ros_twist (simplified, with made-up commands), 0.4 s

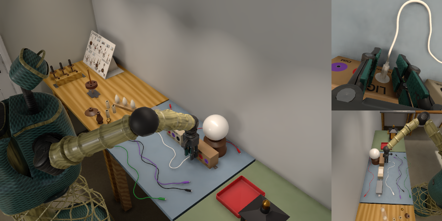R 776 -237 56, 1 0 -100, -25 97 0, 34. Camera 212 -1362 1335, 28 74 -61, 92 -39 -6

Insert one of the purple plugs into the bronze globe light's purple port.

twist: {linear: {x: -0.020, y: -0.004, z: 0.040}, angular: {x: 0.00, y: 0.00, z: -0.04}}
gripper: {position: 0.034}
